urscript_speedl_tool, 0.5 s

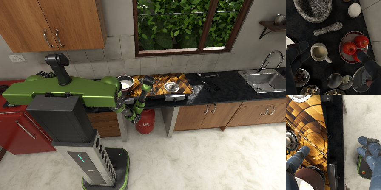R 73 930 1018, 20 95 26, 12 24 -96, 96, tips 0 -57 145, 12 56 147, -12 56 147. L -934 994 1187, -18 92 35, 41 -25 88, 96, tips 0 57 145, 12 -56 147, -12 -56 146. Base. Camera 1982, -1 71 71, 100 1 0

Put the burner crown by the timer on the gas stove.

speedl(in_tool([-0.001, 0.000, 0.000, 0.00, 0.00, 0.00]), a=5) # right
rq_move(59) # right
set_thumb([0.000, 0.000, 0.000]) # right
set_index([0.000, 0.000, 0.000]) # right
set_middle([0.000, 0.000, 0.000]) # right
speedl(in_tool([0.000, 0.000, 0.000, 0.00, 0.00, 0.00]), a=5) # left
rq_move(61) # left
set_thumb([0.000, 0.000, 0.000]) # left
set_index([0.000, 0.000, 0.000]) # left
set_middle([0.000, 0.000, 0.000]) # left
set_base([0.010, 0.274, -0.158])
